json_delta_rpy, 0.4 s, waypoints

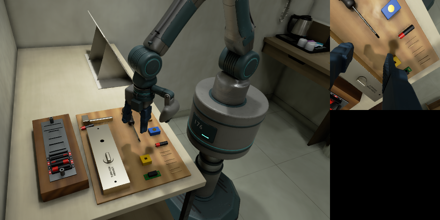R 501 -10 116, -3 1 -100, -32 95 2, 60. Base. Camera 881 483 658, -56 -58 -59, -77 63 11

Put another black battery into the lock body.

{"arm": {"position": {"x": -67.9, "y": 15.1, "z": -11.3}, "rotation": {"roll": 2.5, "pitch": 1.4, "yaw": 31.6}}, "base": {"forward": 0.0, "left": 0.1, "turn_left": 0.0}}
